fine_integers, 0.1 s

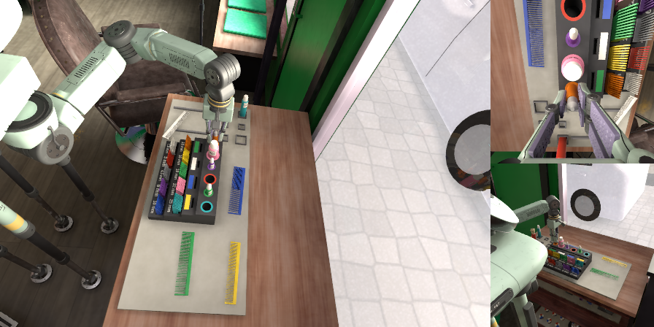R 671 131 126, 0 0 -100, -100 -1 0, 19. Base. Camera 683 -438 798, 11 57 -81, 99 4 16
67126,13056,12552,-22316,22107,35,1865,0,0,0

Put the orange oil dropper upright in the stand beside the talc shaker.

67126,13056,12052,-22316,22129,6,1244,-8,17,0
